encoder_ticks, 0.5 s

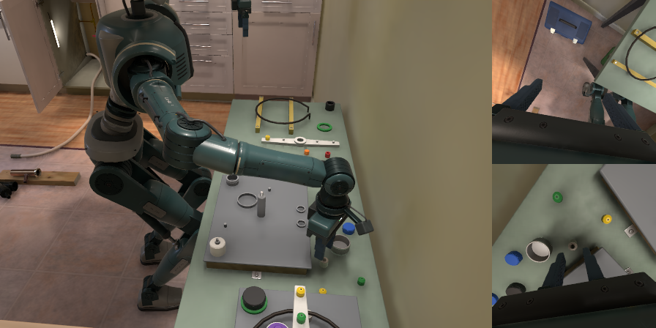R joints 92 78 -106 69 -84 78 -144, 418 -599 56, 0 0 -100, -72 -69 0, 33. L joints -17 114 26 106 113 -90 25, 387 402 249, 0 0 -100, 0 -100 0, 110. Torso joints 273. Base. Camera 145 -1172 741, 13 80 -59, 99 -16 0
3100,2937,843,2829,1087,2934,410,33,1853,3340,2338,3253,3338,1023,2329,110,273,0,0,2048

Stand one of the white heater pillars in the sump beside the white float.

3078,2921,838,2805,1097,2906,401,33,1852,3340,2338,3252,3338,1023,2329,110,273,0,0,2048
